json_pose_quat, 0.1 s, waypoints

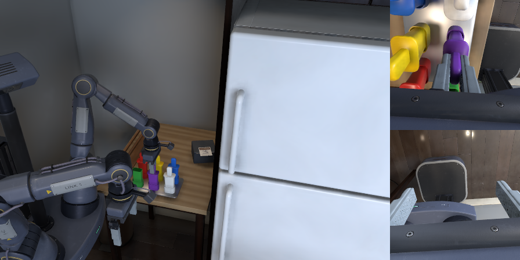R 417 -157 332, 0 0 -100, 0 -100 0, 110. L 326 345 125, 0 0 -100, -2 -100 0, 11. Base. Camera 743 -785 1114, -17 82 -54, 98 22 3
{"right": {"position": [0.417, -0.157, 0.332], "rotation": [0.000, 1.000, 0.001, -0.001], "gripper": 0.110}, "left": {"position": [0.326, 0.345, 0.125], "rotation": [0.002, -1.000, 0.008, -0.001], "gripper": 0.011}, "base": [0.000, 0.000, 0.000]}

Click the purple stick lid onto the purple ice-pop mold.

{"right": {"position": [0.418, -0.155, 0.331]}, "left": {"position": [0.324, 0.346, 0.122], "rotation": [0.004, -1.000, 0.007, 0.002], "gripper": 0.032}}
